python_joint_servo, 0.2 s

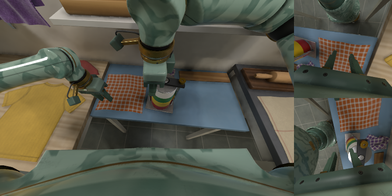R joints 109 17 -81 120 -117 118 -23, 347 -19 244, 1 0 -100, 100 -4 1, 40. L joints 80 61 -79 131 113 -94 84, 378 189 108, -3 -25 -97, 22 94 -25, 40. Torso joints 268. Base. Camera 160 -1 505, 48 0 -88, -1 -100 0
right.servo_j([1.905, 0.292, -1.414, 2.090, -2.044, 2.052, -0.398])
right.gripper.move(0.040)
left.servo_j([1.394, 1.059, -1.377, 2.282, 1.969, -1.634, 1.461])
left.gripper.move(0.040)
torso.move(0.268)
base.move(0.000, 0.000, 0.000)

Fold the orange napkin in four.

right.servo_j([1.905, 0.292, -1.414, 2.090, -2.044, 2.052, -0.399])
left.servo_j([1.394, 1.058, -1.377, 2.281, 1.969, -1.635, 1.461])
base.move(0.001, 0.003, 0.009)
